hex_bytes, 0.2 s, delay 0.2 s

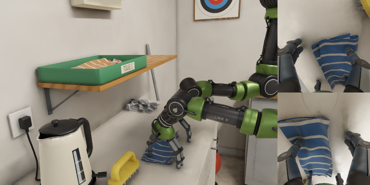R 135 465 921, 1 100 0, 96 -1 -29, 112, tips 0 -65 145, 12 64 147, -12 64 147. L 72 464 751, 1 100 -1, -79 2 61, 112, tips 0 65 145, 12 -64 146, -12 -64 146. Base. Camera 482, -1 26 96, 100 5 0

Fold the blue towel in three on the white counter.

80A8298098057F87FF3E08008008008008008008008008007FC7DE80380080080026F800800800800800800800800800800800800
